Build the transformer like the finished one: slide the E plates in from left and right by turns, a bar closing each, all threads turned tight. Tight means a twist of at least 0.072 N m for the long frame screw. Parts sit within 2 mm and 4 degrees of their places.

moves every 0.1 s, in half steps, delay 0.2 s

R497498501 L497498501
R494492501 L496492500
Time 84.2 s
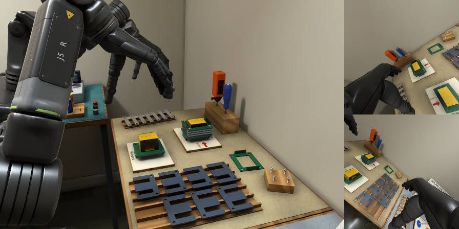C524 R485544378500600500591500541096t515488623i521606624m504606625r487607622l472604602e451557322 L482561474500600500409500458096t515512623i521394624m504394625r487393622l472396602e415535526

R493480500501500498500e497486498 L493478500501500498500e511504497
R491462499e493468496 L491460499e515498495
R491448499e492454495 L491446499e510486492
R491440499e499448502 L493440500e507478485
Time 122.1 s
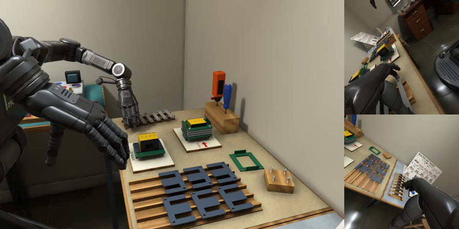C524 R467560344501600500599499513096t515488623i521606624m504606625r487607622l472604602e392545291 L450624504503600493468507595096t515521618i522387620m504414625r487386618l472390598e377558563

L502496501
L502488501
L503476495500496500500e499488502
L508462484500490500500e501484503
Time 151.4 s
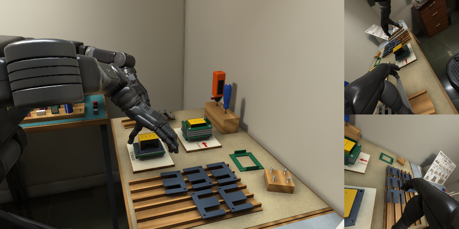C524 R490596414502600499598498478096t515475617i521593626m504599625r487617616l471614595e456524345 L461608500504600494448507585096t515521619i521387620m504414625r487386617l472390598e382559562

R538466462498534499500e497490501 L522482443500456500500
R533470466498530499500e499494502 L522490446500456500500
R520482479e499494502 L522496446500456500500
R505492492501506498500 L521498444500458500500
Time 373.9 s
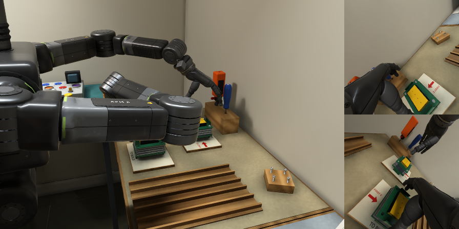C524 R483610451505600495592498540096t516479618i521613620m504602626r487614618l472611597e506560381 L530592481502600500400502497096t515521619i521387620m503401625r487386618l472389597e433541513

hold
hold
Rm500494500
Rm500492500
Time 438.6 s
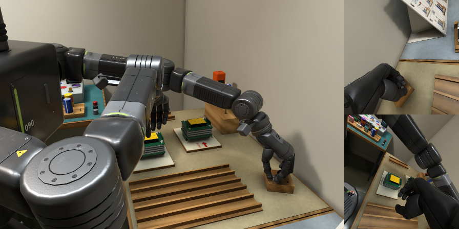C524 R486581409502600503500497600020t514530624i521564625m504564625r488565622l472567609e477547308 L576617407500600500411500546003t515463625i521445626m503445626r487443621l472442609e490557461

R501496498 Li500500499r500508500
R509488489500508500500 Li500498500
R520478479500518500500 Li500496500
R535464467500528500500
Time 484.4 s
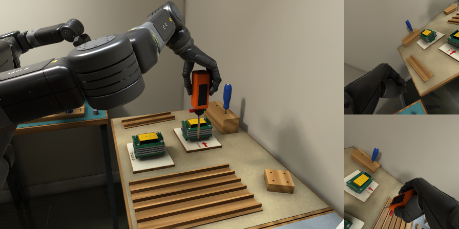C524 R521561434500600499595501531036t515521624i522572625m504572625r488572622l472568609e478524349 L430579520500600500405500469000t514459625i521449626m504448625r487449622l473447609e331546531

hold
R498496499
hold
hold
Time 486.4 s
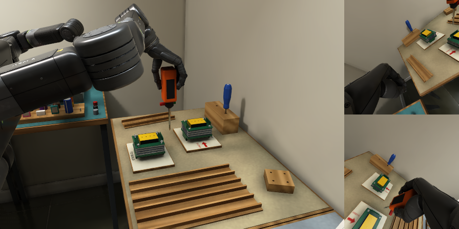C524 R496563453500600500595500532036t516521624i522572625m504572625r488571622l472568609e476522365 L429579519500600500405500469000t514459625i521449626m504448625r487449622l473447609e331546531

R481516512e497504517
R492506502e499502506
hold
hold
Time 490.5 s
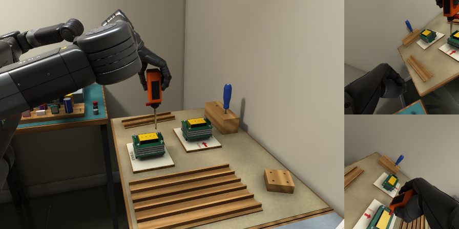C524 R485567461500600499595501532036t516521624i522572625m504572625r488571622l472568609e474522373 L430578519501600500405500469000t514459625i521449626m504448625r487449622l473447609e331546531

R497496498
hold
R499496497
hold
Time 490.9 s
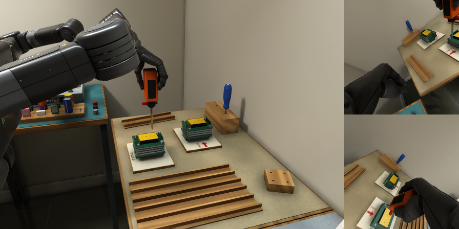C524 R483567462499600496595502530036t516521624i522572625m504572625r488571622l472568609e472521377 L429579519501600500405500469000t514459625i521449626m504448625r487449622l473447609e331546531

hold
hold
hold
hold
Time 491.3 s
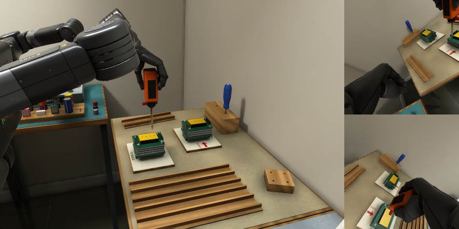C524 R483567462499600496595502530036t516521624i522572625m504572625r488571622l472568609e472522377 L429579519501600500405500469000t514459625i521449626m504448625r487449622l473447609e331546531

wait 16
Ri498478494r501492497
hold
hold
hold
Rr501494498
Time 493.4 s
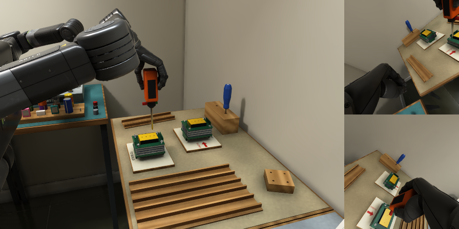C524 R483567462499600496595502530036t516521624i520572626m504572625r488571621l472568609e472522377 L429579519501600500405500469000t514459625i521449626m504448625r487449622l473447609e331546531

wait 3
R501496498
R511500497
R522504499
R523508498
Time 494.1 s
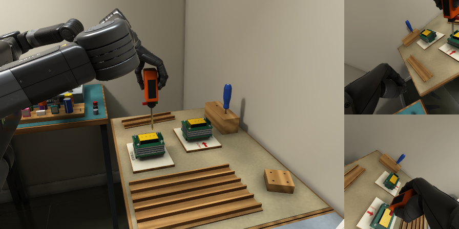C524 R483567462499600496595502530036t516521624i520572626m504572625r488571621l472568609e472522377 L429579519501600500405500469000t514459625i521449626m504448625r487449622l473447609e331546531

R518508497
R508508498
R501504498
R497504498
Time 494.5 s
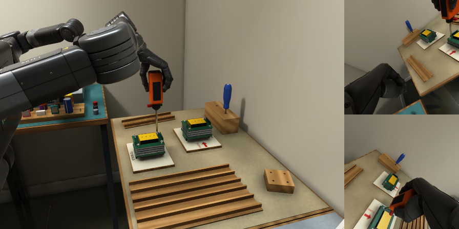C524 R487570462499600496595502530036t516521624i520572626m504572625r488571621l472568609e473523377 L430579519501600500405500469000t514459625i521449626m504448625r487449622l473447609e331546531

R498504496
R499506497
R500508496
R499510497
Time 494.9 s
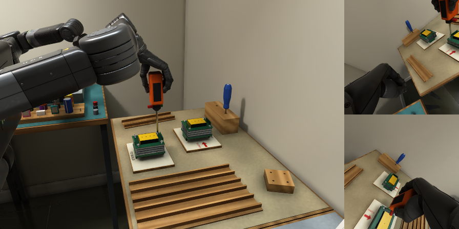C524 R487570462499600496595502530036t516521624i520572626m504572625r488571621l472568609e473524377 L429578519501600500405501469000t514459625i521449626m504448625r487449622l473447609e331546531

Rt500538486m501488496r500495499
hold
hold
hold
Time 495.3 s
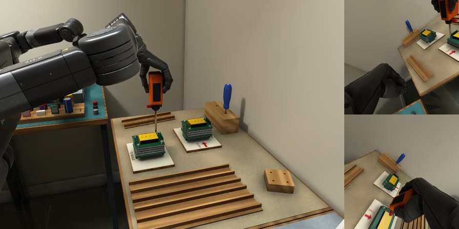C524 R487570462499600497595502530036t516521624i520572626m504572625r488571621l472568609e473524377 L429578519501600500405501469000t514459625i521449626m504448625r487449622l473447609e331546531

hold
R500510496
hold
R500510496
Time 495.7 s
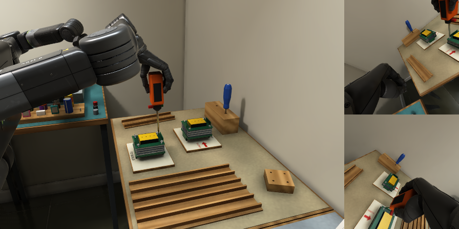C524 R487571462499600497595502530036t515521624i520572626m505572625r488572621l472568609e473524377 L429579519501600500405500469000t514459625i521449626m504448625r487449622l473447609e331546531

R500510496
hold
hold
hold
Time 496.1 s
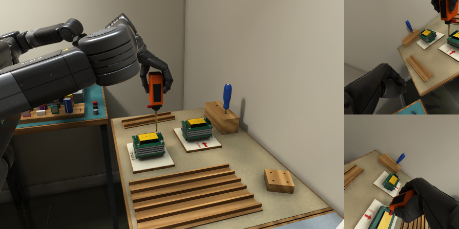C524 R487571462499600497595502530036t515521624i520572626m505572625r488572622l472568609e473524377 L429578519501600500405501469000t514459625i521449626m504448625r487449622l473447609e331546531

hold
R498510496
hold
R502510497
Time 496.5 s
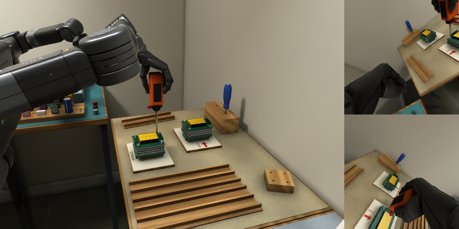C524 R487571462499600497595502530036t515521624i520572626m505572625r488572621l472568609e473524377 L429578519501600500405501469000t514459625i521449626m504448625r487449622l473447609e331546531

hold
R502512497
hold
hold
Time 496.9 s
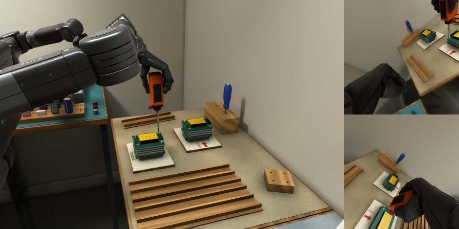C524 R487571462499600497595502530036t515521624i520572626m505572625r488572621l472568609e473524377 L429578519501600500405501469000t514459625i521449626m504448625r487449622l473447609e331546531

hold
hold
hold
R500512496
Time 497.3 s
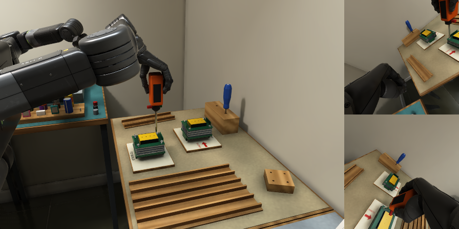C524 R487571462499600497595502530036t515521624i520572626m505572625r488572622l472568609e473525377 L429578519501600500405501469000t514459625i521449626m504448625r487449622l473447609e331546531

hold
hold
hold
hold
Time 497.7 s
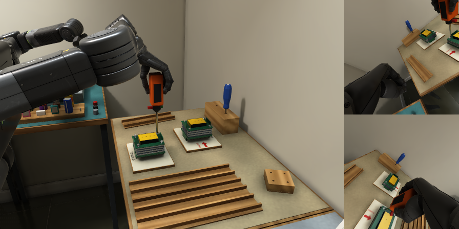C524 R487571462499600497595502530036t515521624i520572626m505572625r488572621l472568609e473525377 L429578519501600500405501469000t514459625i521449626m504448625r487449622l473447609e331546531

R503512495
hold
hold
hold
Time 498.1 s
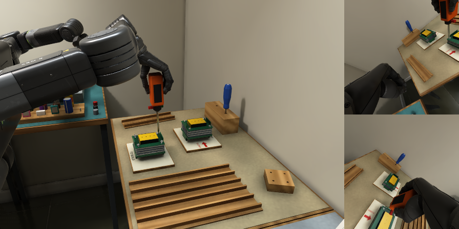C524 R487571462499600497595501530036t515521624i520572626m505572625r488572621l472568609e474525377 L429578519501600500405501469000t514459625i521449626m504448625r487449622l473447609e331546531

hold
R502512497
hold
hold
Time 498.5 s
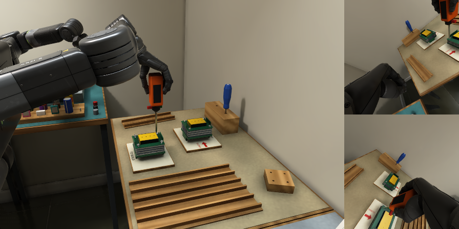C524 R487571462499600497595502530036t515521624i520572626m505572625r488572622l472568609e474525377 L429578519501600500405501469000t514459625i521449626m504448625r487449622l473447609e331546531

hold
hold
hold
hold
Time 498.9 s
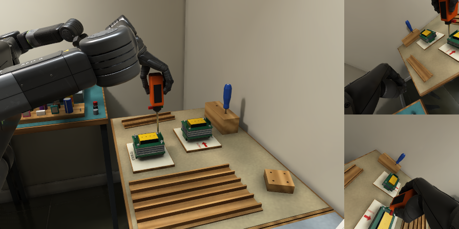C524 R487572462500600497595501530036t515521624i520572626m505572625r488572621l472568609e474525377 L429578519501600500405501469000t514459625i521449626m504448625r487449622l473447609e331546531

R500508496
hold
hold
hold
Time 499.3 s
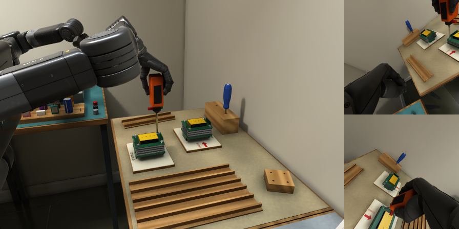C524 R487572462499600497595502531036t514521624i520572626m505572625r488572622l472568609e474525377 L429578519501600500405501469000t514459625i521449626m504448625r487449622l473447609e331546531

hold
hold
Rt508539486i501481494m499487496r500493498
Rt513540486i501484495
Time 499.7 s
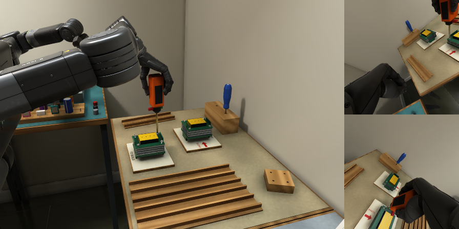C524 R487572463499600497595502531036t508520624i520569625m505572625r488575622l472568609e474525377 L429578519501600500405501469000t514459625i521449626m504448625r487449622l473447609e331546531

R504508493t518541486i500487496m499488496r499492498
Rt521542486i499489497
hold
Rt522542485r499492499
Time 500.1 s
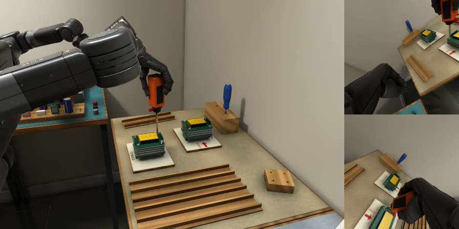C524 R486572463500600496595502533035t503519623i522566625m505572625r489577621l472568609e474525377 L429578519501600500405501469000t514459625i521449626m504448625r487449622l473447609e331546531

Rt523542484
Rt524543484i498488496
hold
Rt525543484i498487496
hold
R503508495499504502500
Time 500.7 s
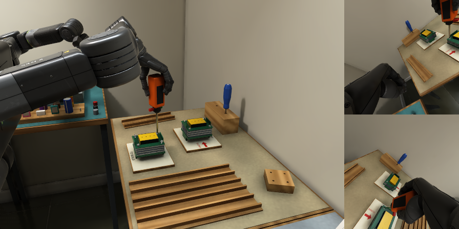C524 R487572462499600496594502533036t505519623i522567625m505572625r489578621l472568609e474525376 L429578519501600500405501469000t514459625i521449626m504448625r487449622l473447609e331546531

R500508496499490502500
R499508494499476502500e507504481
R499508494500468500500e509504475
R498508496500464500500t521542483i499484495m498487496r498493499
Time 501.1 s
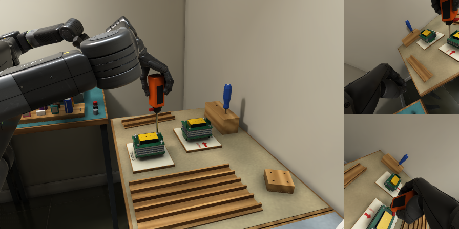C524 R487572462499600496592502540036t508519624i522568625m505572625r488577621l472568609e474526375 L429578519501600500405501469000t514459625i521449626m504448625r487449622l473447609e331546531

R495508497500464500500
R495508497499466502500i499480494r499494499
R497508498499480502500t513539484m500488496
Rt509538485i499477494r501496499
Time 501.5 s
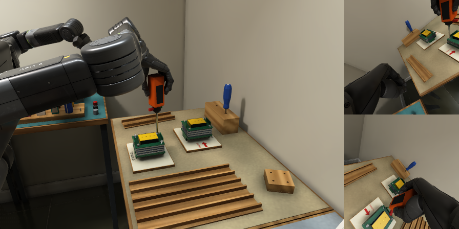C524 R486572461501600496578502562036t519521624i521572625m503572625r486572621l472568609e476527369 L429578519501600500405501469000t514459625i521449626m504448625r487449622l473447609e331546531

hold
Rt506538485m501490497r501497500
hold
Rt505538486i499477493
R499508494500500500500
R499508494499492502500t503538486m500489497r500496499
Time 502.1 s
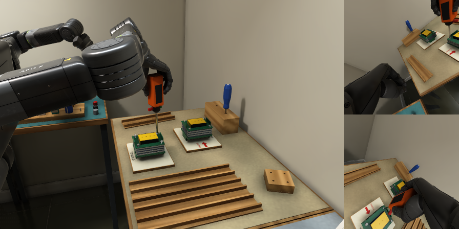C524 R486572462501600496574502567035t522521624i521572626m503571624r487570621l472568609e477528368 L429578519501600500405501469000t514459625i521449626m504448625r487449622l473447609e331546531

R499506494499488502500
R499504494
R499502494t500538486i499476493
R499498497499500502500
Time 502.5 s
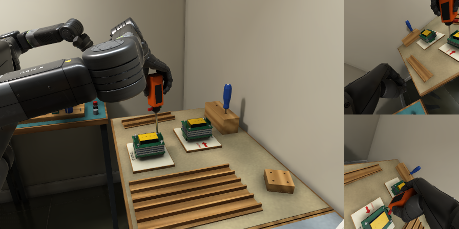C524 R486572462501600496570502571035t523522624i521573625m503571624r487569621l472568609e477528367 L429578519501600500405501469000t514459625i521449626m504448625r487449622l473447609e331546531

R499494497
R499488497t498538486
R499482497
R499476497
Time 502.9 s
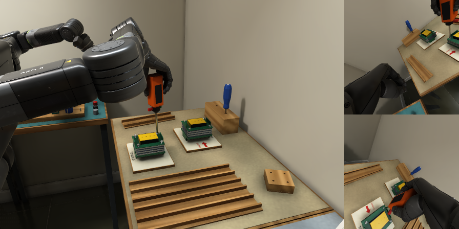C524 R486572461500600496570503572035t522522624i520573625m503571625r487569621l472568609e477529366 L429579519501600500405500469000t514459625i521449626m504448625r487449622l473447609e331546531

R498478496t497538486
R498478496
R497480498500502500500
R490482496500508500500
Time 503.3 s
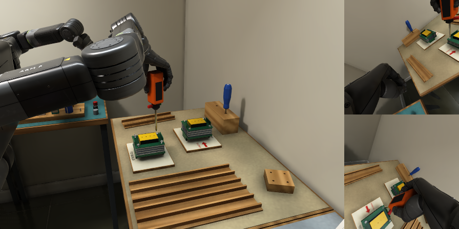C524 R486569461500600496570503572035t520522624i520572625m503571625r487569621l472568609e477527366 L429578519501600500405500469000t514459625i521449626m504448625r487449622l473447609e331546531

R481486493500516500500t498538486m502489496r501496499
R469490490499526497500e490474512
R458496488498534499500t497538486e486470522
R453496489500538500500
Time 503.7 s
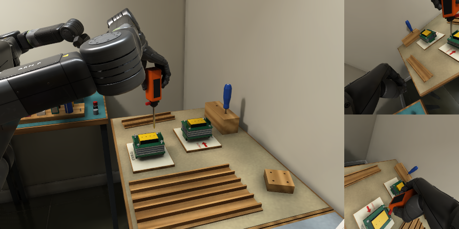C524 R483567461500600496575503566036t519521624i520572625m503571625r487570621l472568609e476525367 L430579519501600500405500469000t514459625i521449626m504448625r487449622l473447609e331546531

R453496489500540500500
R455496488500538500500
R461498487500534500500
R470502491500524500500
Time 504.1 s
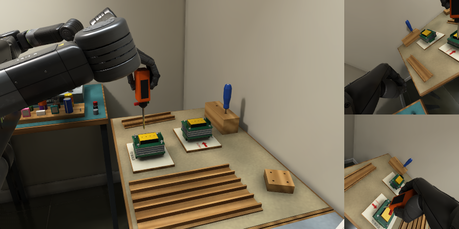C524 R475566459499600496589502545036t516521624i520572625m504572625r487571621l472568609e474520371 L429579519501600500405500469000t514459625i521449626m504448625r487449622l473447609e331545531

R483502494500516500500i500478494m500488496
R492500497
R497498498
R499498497
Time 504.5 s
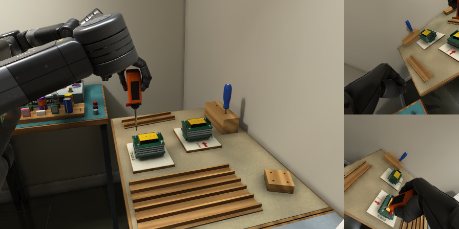C524 R469567458499600497595502531036t516521624i521572626m504572625r487571622l472568609e472519376 L429579519501600500405500469000t514459625i521449626m504448625r487449622l473447609e331545531

hold
Rt499538485
hold
hold
hold
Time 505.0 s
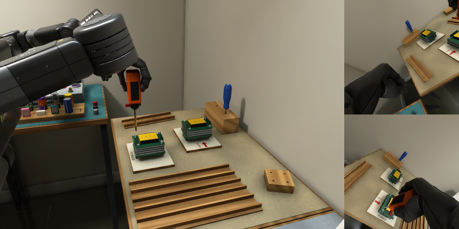C524 R469568458498600496595503531036t515521624i521572626m503572625r487572622l472568609e472519376 L429578519501600500405500469000t514459625i521449626m504448625r487449622l473447609e331545531

hold
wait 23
R494506491498500499500t502539486m501488496
R491514485498500496500
R491516485
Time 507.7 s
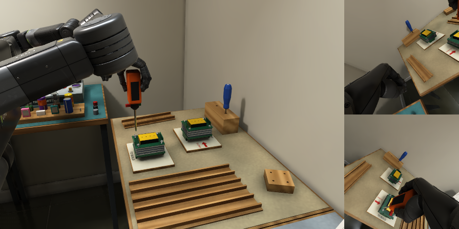C524 R469568458498600496595503531036t514521624i521571626m503572625r487572622l472568609e472519376 L429579519501600500405500469000t514459625i521449626m504448625r487449622l473447609e331545531

R496508491
R499506497
R501504498
R499506497
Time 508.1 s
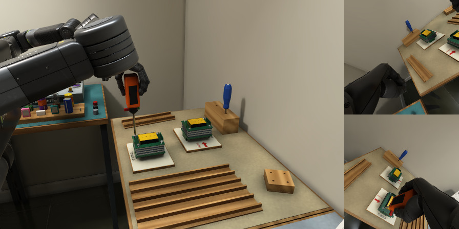C524 R468571456500600495595501531036t515521624i521571626m504572625r487572622l472568609e472520376 L429578519501600500405500469000t514459625i521449626m504448625r487449622l473447609e331545531

R499508497
hold
hold
R500508496
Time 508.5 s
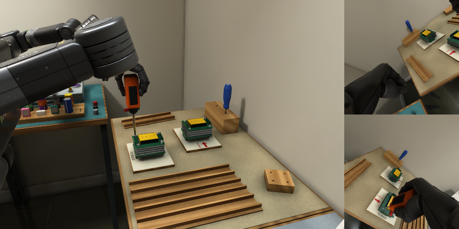C524 R468571456500600496595501531036t515521624i521571626m504572625r487572622l472568609e473520376 L429578519501600500405501469000t514459625i521449626m504448625r487449622l473447609e331545531

hold
R500510496
hold
hold
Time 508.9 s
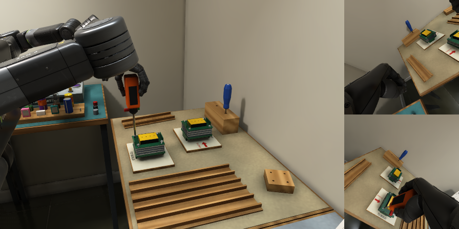C524 R468571456500600496595501531036t515521624i521571626m504572625r487572622l472568609e473520376 L429578519501600500405501469000t514459625i521449626m504448625r487449622l473447609e331545531

hold
hold
hold
hold
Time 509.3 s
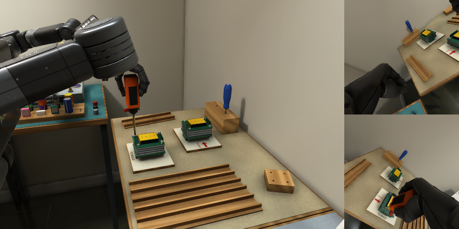C524 R468571456500600496595501531036t515521624i521571626m504572625r487572622l472568609e473520376 L429578519501600500405501469000t514459625i521449626m504448625r487449622l473447609e331545531

hold
R501510498
hold
hold
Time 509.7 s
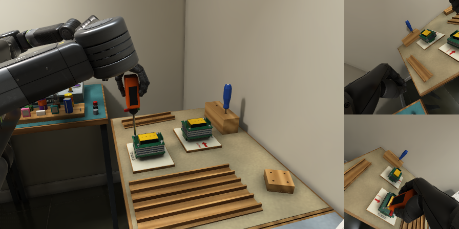C524 R468571456500600496595501531036t515521624i521571626m504572625r487572622l472568609e473520376 L429578519501600500405501469000t514459625i521449626m504448625r487449622l473447609e331545531

R500510496
hold
hold
hold
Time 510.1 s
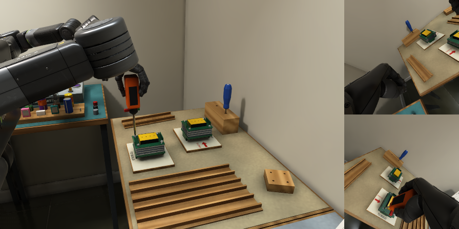C524 R468571456500600496595501531036t515521624i521571626m504572625r487572622l472568609e473520376 L429578519501600500405501469000t514459625i521449626m504448625r487449622l473447609e331545531

hold
hold
R500510496
hold
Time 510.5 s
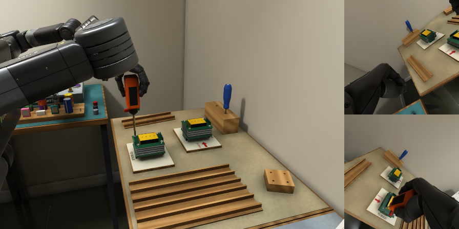C524 R468572456500600496595501531036t515521624i521571626m504572625r487572622l472568609e473520376 L429578519501600500405501469000t514459625i521449626m504448625r487449622l473447609e331545531

Rt503539485i499478493r501494499
hold
R501510498
hold
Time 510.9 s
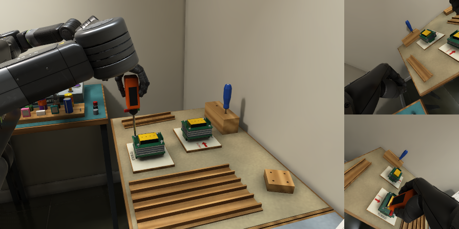C524 R468572456500600496595501531036t515521624i521571626m504572625r487572622l472568609e473521376 L429578519501600500405501469000t514459625i521449626m504448625r487449622l473447609e331545531

hold
R500510496
hold
R500510496
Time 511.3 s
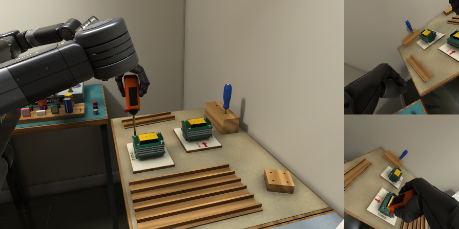C524 R468572456500600496595501531036t515521624i521571625m504572625r488572622l472568609e473521376 L429578519501600500405501469000t514459625i521449626m504448625r487449622l473447609e331545531

hold
hold
hold
hold
